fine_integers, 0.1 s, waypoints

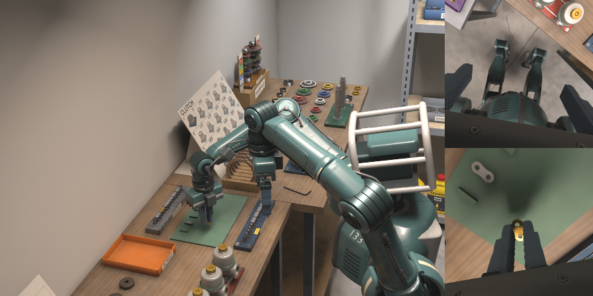R 502 -309 53, 1 0 -100, -85 -52 -1, 12. L 349 53 371, 0 0 -100, 0 -100 0, 110. Base. Camera 448 1205 1140, -1 -88 -48, -100 4 -6
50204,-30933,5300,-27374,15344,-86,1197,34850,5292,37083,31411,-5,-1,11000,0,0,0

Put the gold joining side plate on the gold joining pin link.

45239,-30469,5295,-23567,20774,-45,0,34820,5310,37061,31412,-5,15,11000,-92,-2,-6
